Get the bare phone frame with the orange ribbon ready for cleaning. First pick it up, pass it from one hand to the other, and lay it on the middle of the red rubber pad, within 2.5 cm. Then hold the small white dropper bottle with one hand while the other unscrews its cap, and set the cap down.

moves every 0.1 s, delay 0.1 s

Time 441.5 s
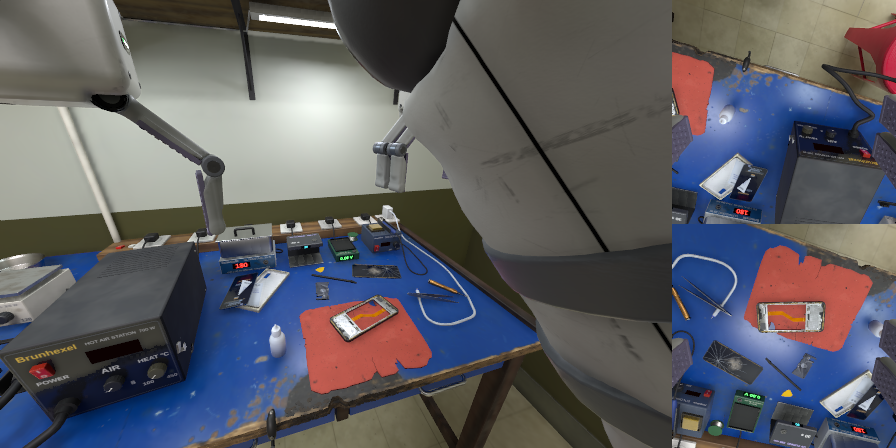C522 R530515333500600500415500447120e508483275 L460516283500600500415500447120e425486232

hold
R500501500
R503505501498503500500
R507512502495508499500e506499507
R512520503491513498500e512497511
R516526503489517496500e516496515
R520533503486521495500e519498520
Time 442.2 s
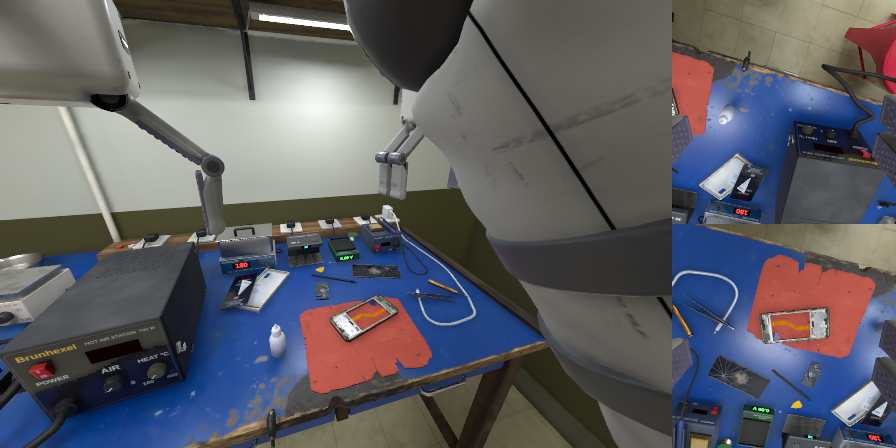C522 R533520334501600493410498456120e510483277 L460516283500600500415500447120e425486232

R521539502485523493500e523499523
R521544502484524490500e527500525
R519546501485524487500e530501525
R516547500488522486500e533503525
R512548500491521485500e536505524
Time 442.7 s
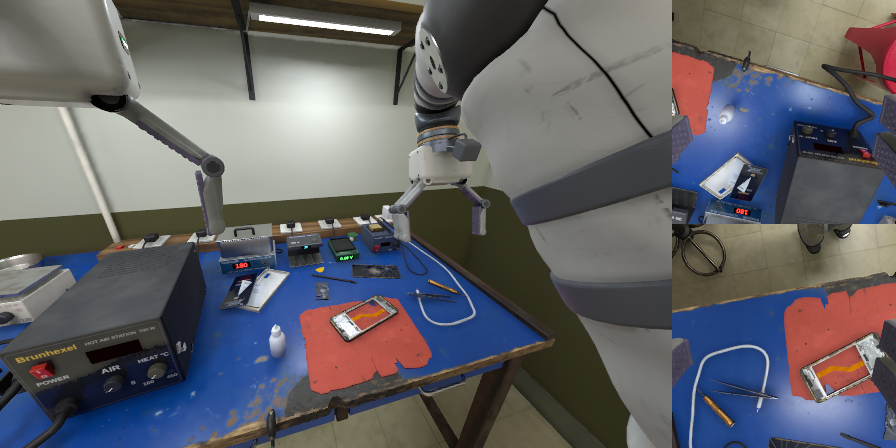C522 R543541335507593465400506496120e523483290 L460516283500600500415500447120e424486232

R507547503494519485500e539508524
R501543506499518486500e540509522
R495540509504517488500e542511520
R488536513509517491500e542513516
R482530517513517495500e541514513
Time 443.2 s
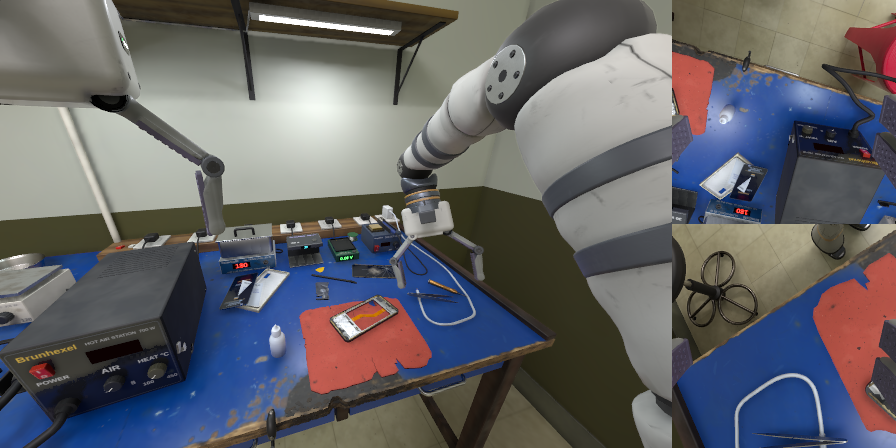C522 R545567338516587454411533531120e547489304 L460516283500600500415500447120e424486232

R478523520515518498500e540515511
R476514522517520501500e538515509
R475507524516520504500e535515505
R476501524516520507500e532515503
R479496523514519508500e528513501
